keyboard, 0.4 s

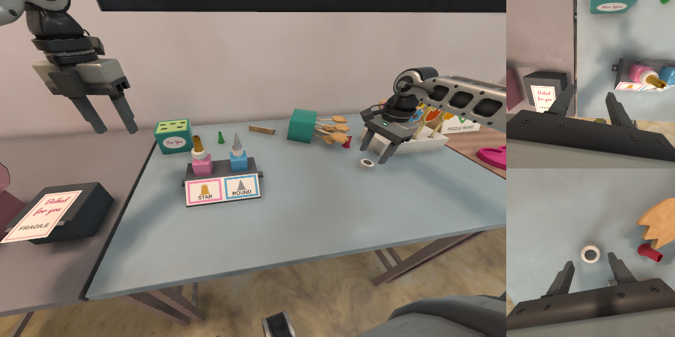R 382 325 431, 0 100 0, -32 0 95, 62. L -294 176 327, 0 100 0, 100 0 -1, 59. Base. Head -16 42. Camera 379, 0 67 74, 100 0 0

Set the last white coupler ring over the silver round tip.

R> a1 f27
